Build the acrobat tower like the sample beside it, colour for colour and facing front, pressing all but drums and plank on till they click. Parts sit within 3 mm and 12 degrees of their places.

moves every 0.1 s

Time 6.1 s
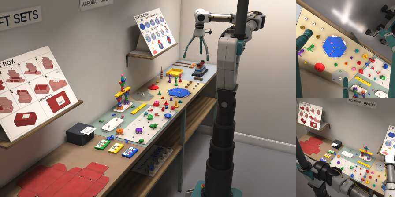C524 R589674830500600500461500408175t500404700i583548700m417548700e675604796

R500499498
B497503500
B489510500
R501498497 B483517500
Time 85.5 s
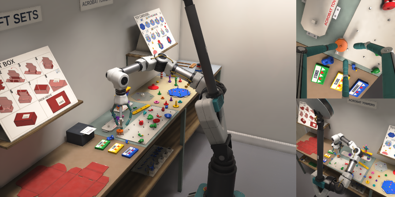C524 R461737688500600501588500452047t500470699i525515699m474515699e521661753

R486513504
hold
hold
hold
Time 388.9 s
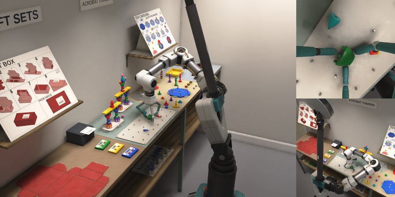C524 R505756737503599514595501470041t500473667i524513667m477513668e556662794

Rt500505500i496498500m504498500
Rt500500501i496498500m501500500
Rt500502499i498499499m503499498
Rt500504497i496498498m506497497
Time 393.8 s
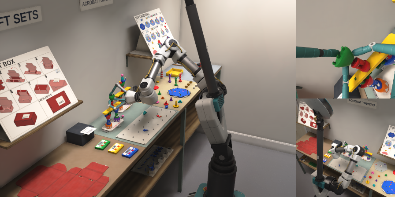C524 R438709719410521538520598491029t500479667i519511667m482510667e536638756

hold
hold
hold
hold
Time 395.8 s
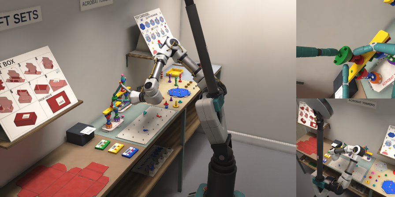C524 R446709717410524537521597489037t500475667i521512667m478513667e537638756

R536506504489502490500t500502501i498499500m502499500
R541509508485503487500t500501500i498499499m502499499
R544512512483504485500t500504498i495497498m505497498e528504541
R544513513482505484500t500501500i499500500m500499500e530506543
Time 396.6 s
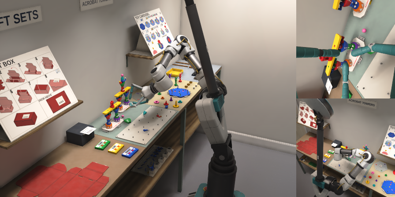C524 R472720725427561530546577455028t500479667i517510667m483510667e553639777

R540516516483508482500
R539517516483509481500
R538517517483509481500
R538517517484510481500
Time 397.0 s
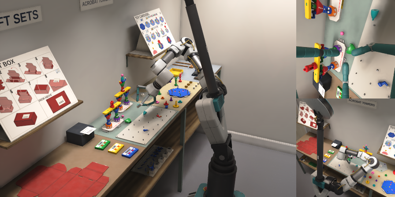C524 R485726730443579523554557438029t500479668i518510668m482510668e562645788

R538518517485510481500e529524531
R538518517486511481500
R537519517486511480500
R537520517486511480500
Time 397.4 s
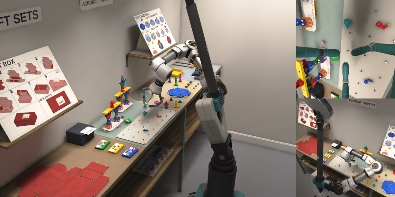C524 R497733735462591515555536425029t500479668i519510668m482510668e570652797

R537522518487511480500
R537523518488512480500
R537524517489512480500
R534525516490511481500
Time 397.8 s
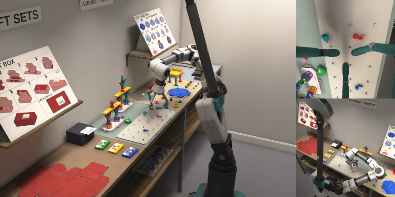C524 R510741740483598506551514415029t500479668i519510668m482510668e577660803

R531525514492510482500
R524524511494508486500e511518510
R517521507496506490500
R510515503
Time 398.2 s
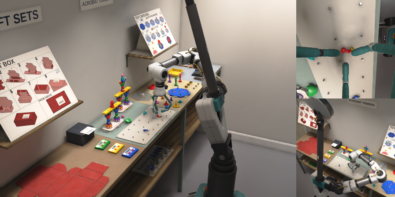C524 R518748743498600500544501410029t500479668i519510668m482510668e581666806

hold
hold
R501500499500500499500
R501499499
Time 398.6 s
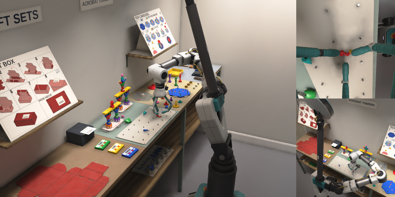C524 R519750743499600499544500410029t500479668i519510668m482510668e581667807

hold
R501500499
R501507499501499500500
R501515499502499500500
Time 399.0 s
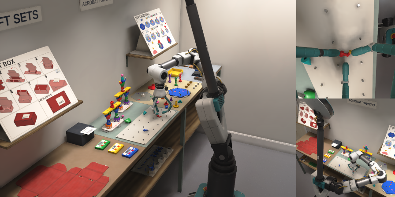C524 R519751743500600500544500410029t500479668i519510668m482510668e581668807

R501520499
R500520498501499500500
R500514499
R500508499
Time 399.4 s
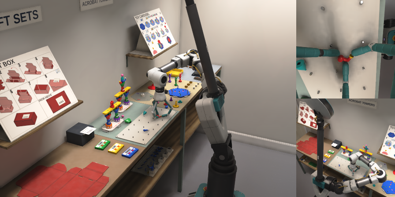C524 R519757743500600501545501411029t500479668i519510668m482510668e579670807

hold
Rt500503500i497499500m502499500
Rt500505500i495498500m504497500
Rm504497500
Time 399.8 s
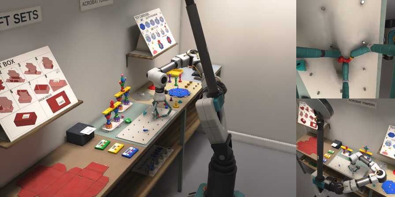C524 R519757743500600501545501411022t500483667i515509668m485509668e579670807

Rt500504501i496497500m504498500
Rt500501500i498499499m502499499
Rt500503498i495497497m505498497
hold
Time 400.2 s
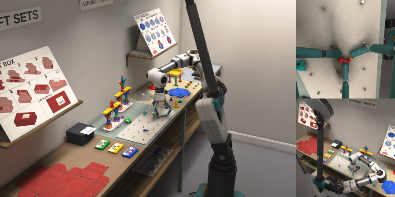C524 R519757743500600501545501411019t500485666i514508667m485508667e579670807

Ri496498497
Ri496499498
hold
hold
R501495499
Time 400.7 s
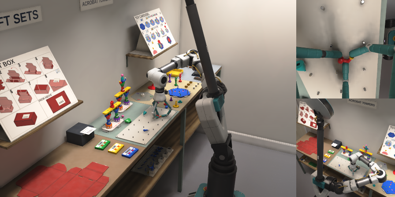C524 R519757743500600501545501411019t500485666i514507667m485508667e579670807

R501491498
R498485497501497502500
R495481496502495503500i495500499m504497498
R490478495504490505500
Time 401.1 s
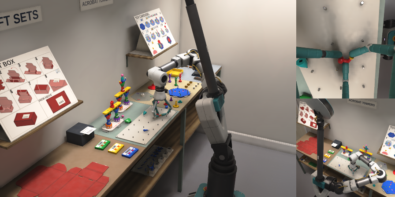C524 R519754743499600501547502412019t500485666i514507667m485508667e579669807

R486475493505487507500e495486495
R481474491507483509500i496500498m505498498e493483493
R479474490508480511500e492482490
R477474489510479512500t500501500
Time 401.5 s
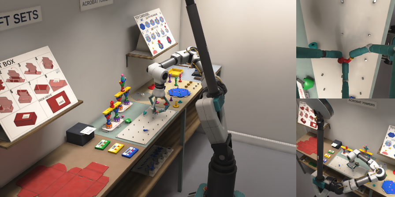C524 R513747742490599506559511420019t500485666i514508667m485508667e577664804

R476475489511478511500
R477476489511478511500
R477477489512479511500t500502499
R476478489513479510500
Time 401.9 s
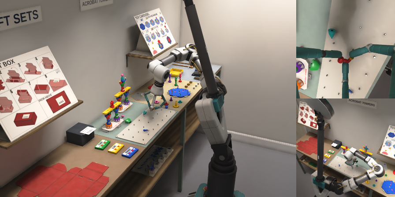C524 R505740739476596514574527438019t500485667i514508667m485508667e573658801

R476478489514479510500
R476479489514479509500
R476479489515480509500e488484487
R476480490515480509500e490483486
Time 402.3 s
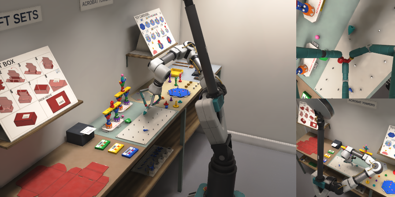C524 R496733737463591521581542460019t500485666i514508667m485508667e568653796

R476480489516480509500
R476480489517481508500
R476481490518481508500
R476481489519482507500
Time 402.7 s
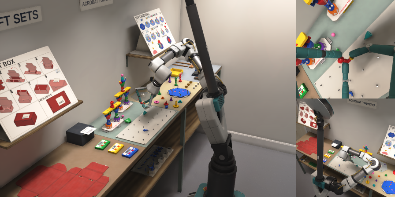C524 R488727735451583527583554485019t500485666i514508667m485508667e564647791

R476481489519482507500
R476481489520483507500t500501499
R475481490520484507500
R475481490521484506500e488484479
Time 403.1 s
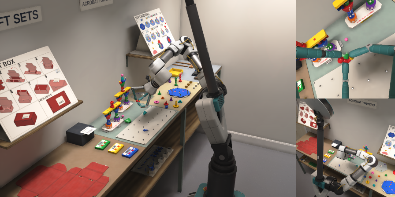C524 R480721732440573533579560512019t500485666i514508667m485508667e560642785

R475481490521485506500e488484477
R475482490522485505500e488484476
R475482490522486505500
R475483490523487505500
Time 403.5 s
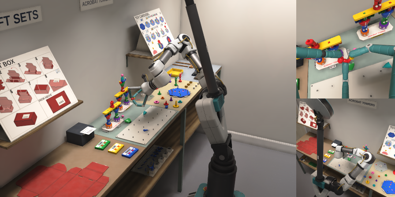C524 R471715730431561538572558538019t500484666i514508667m485508667e556636777

R474483490523487505500
R473483490523488505500i496501498
R473482491524489505500m505497497e485494479
R473482491524490504500e482501483
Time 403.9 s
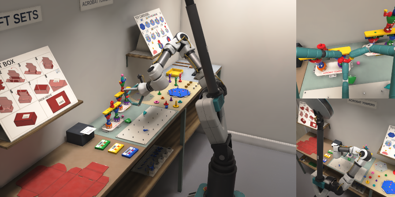C524 R462709728423548542563549560019t500485666i514508667m485508667e552633769

R472483491525490504500i496500499e482502483
R471484492525491504500m505498498e483499479
R470484493525492504500
R471485493524493503500
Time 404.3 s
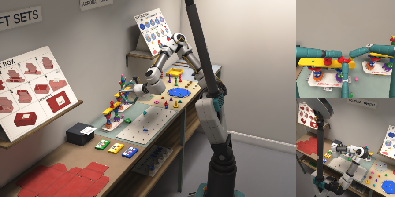C524 R453703726417534544555534576019t500485666i514508667m485508667e546632762

R472487495522494503500
R474490498517496502500m506498497
R478493500513497502500
R485495501
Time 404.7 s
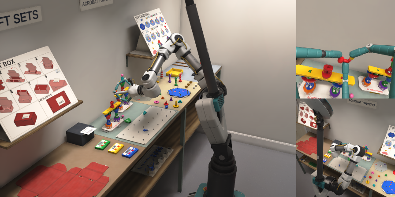C524 R444699725414523546550519584019t500485666i514508667m485508667e543631755

hold
Rt500501500
hold
hold
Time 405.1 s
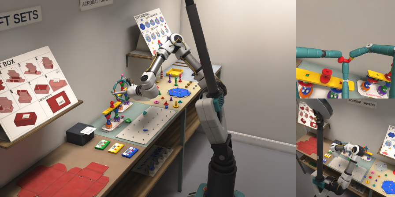C524 R442699726414521546549516585019t500484666i514508667m485508667e542631755

R506500495499500498500
R513502492498500496500
R519506488496500492500
R523510486494500488500e507498508
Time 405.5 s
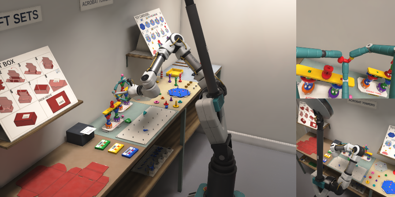C524 R445700724414524546550516585019t500484667i514508667m485508667e543631755

R525516485491500483500e507501512
R526520484489500480500e507503516
R526523484488500478500e505507519
R525525485488499477500
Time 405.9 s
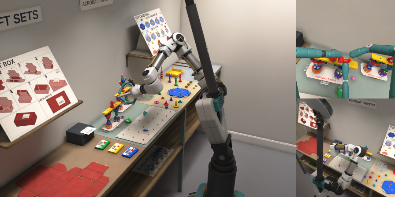C524 R453707720421544542553515584019t500484667i514508667m485508667e545631758

R523526486487499477500
R522526486487499477500
R521526486487500477500
R520527487487500477500m506498498
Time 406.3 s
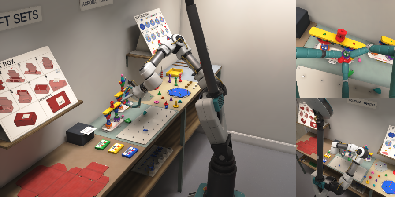C524 R461717715434567534556513582019t500484667i514508667m485508667e545635764

R519527487488500477500
R519528488487499477500
R519529488487499477500e490528517
R519530488487499477500e489530516
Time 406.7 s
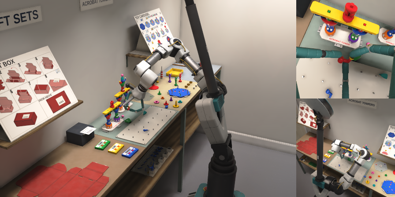C524 R467727711452585524558510581020t500484666i514508667m485508667e542642770

R518531488487500477500e487532514
R518532488487500477500e486535514
R518533488487500477500e485537512
R518534489487499477500e486538512
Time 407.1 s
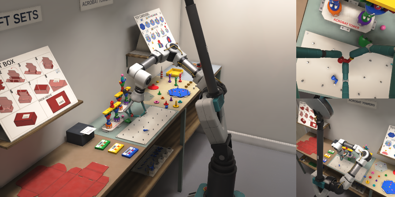C524 R474738707474596512560506580020t500484666i514508667m485508667e538651773

R517535490488499478500e485539509
R515536491489499480500m506498497
R512534492492500484500
R510530493494500489500
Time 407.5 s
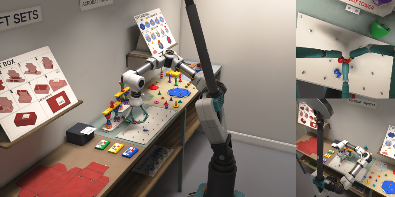C524 R480749704496600500560503580019t500484666i514508667m485508667e534662776

R506526495496500493500
R504522497i497500499m504499498
Ri499500500m501500500
R501508499500500500500t500499500i501500500m499500500
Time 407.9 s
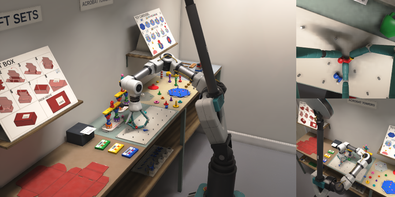C524 R482757703502600496561502580020t500485666i514509667m485509667e532668776

Rt500498500i501501500m499500500
Rt500497500i502501500m499501500
Ri502502500m499501500
hold
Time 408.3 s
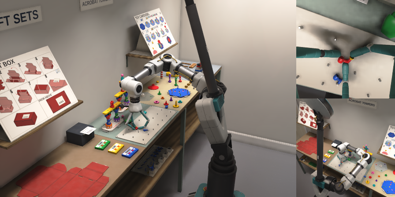C524 R482757703502600496561502580024t500482666i515509667m483509667e532668776

Rt500499500i502501501
Ri502501501
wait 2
R500495499i502501501
R500490499
R500484499
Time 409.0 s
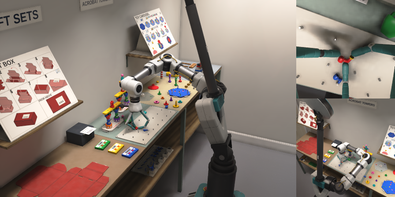C524 R482757703502600496560502580027t500481666i518511667m483510667e532668776

R500480500t500497501i502501500m497502500
R499478502t500492501i506503500m493504500
R497478505502500501500t500492501
R492477513504499503500
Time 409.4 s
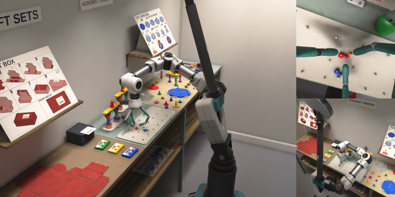C524 R482751703502600497561502580040t500474667i523513667m477513668e533666777

R487478522506497504500m499501500
R481482534509496506500e510486504
R477488542511495507500
R476497542512495508500
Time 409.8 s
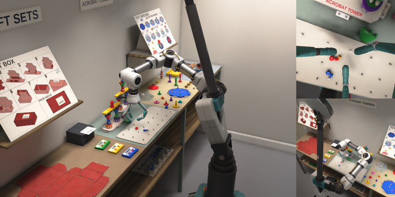C524 R477745713496600504558499582043t500472668i524514667m476514668e536661777

R478504538510496507500
R483511528508497505500
R489514518
R494511509
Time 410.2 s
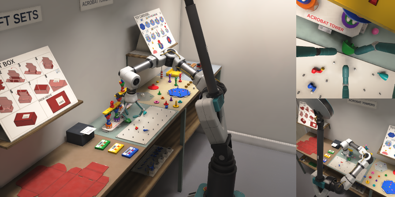C524 R470747724490599513555495583043t500472668i524514667m476514668e537661778

hold
hold
hold
hold
R500508500
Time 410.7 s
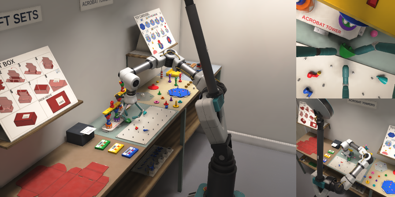C524 R469749725490599514555494584043t500472668i524514667m476514668e537662779

R500515501
R499521502
R499521503
R499514502
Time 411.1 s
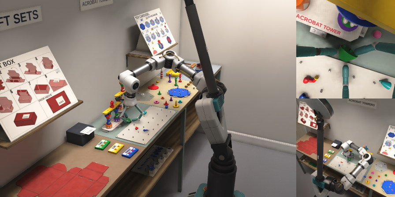C524 R469755726490599514555494584043t500472668i524514667m476514668e536665779

hold
hold
Rt500503500i498499500m502499500
Rt500505500i496497500m504498500
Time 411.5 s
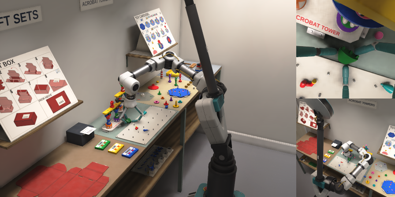C524 R469756726490599514555494584041t500473668i523514667m476514667e536666779

Rt500505500i496497500m504498500
Rt500505500i496498500m504498500
Rt500501499i499500499m500499500
Rt500503498i496498498m503498499
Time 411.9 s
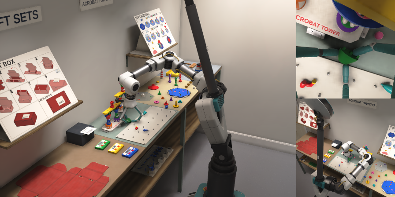C524 R469757726490599514555494584034t500477668i521512668m480512667e536666779

Ri496497497m504497498
Ri497497499m503498499
hold
hold
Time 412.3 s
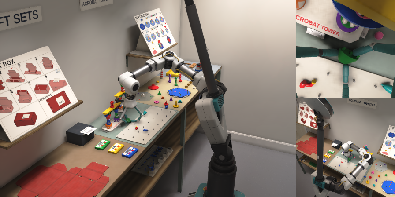C524 R469757726490599514555494584033t500477667i520512667m480512667e536666779

R501496498
R501491498501499500500
R503484498500497500500
R507479497500495500500e508491504
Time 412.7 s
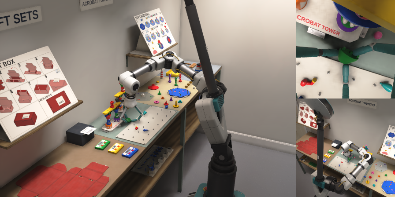C524 R469755726490598514554494584033t500477667i520512667m480512667e536665779

R514478495499490500500e512491508
R521479492498485500500e515492511
R527483490497480500500
R532487489497477500500
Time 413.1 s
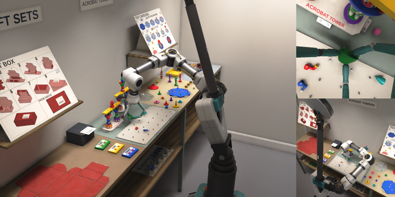C524 R474749724488599511543495590033t500477667i520512667m480512667e540662782

R534491488496475500500
R535495488497474500500
R533500489497475500500t500502499
R531505490497477500500
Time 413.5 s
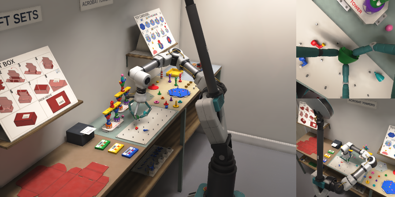C524 R484747720485599504517499598033t500477667i520512667m480512667e547663788

R525511491498482500500
R518516493498487500500i497498498e508511511
R511519495499492500500
R506519497i498498499m502499499
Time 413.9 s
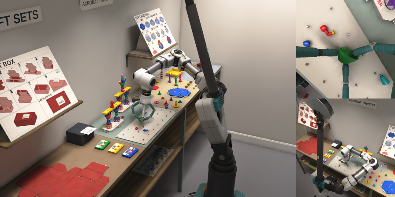C524 R490751718485599499501501600033t500477667i520512667m480512667e550666791

R503513498t500501500i499499500m501500500
R501507498t500499500i501500500m499500500
Rt500498500i501501500m499501500
Rt500498500i502501500m498501500
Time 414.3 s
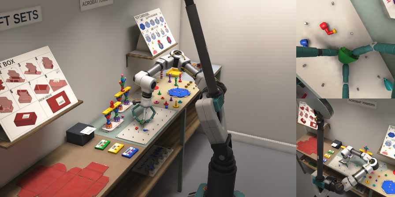C524 R491755718485599499499501600036t500476667i521512667m480512667e549667792

Rt500498500m498501500
hold
hold
Rm499500500
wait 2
R501494499
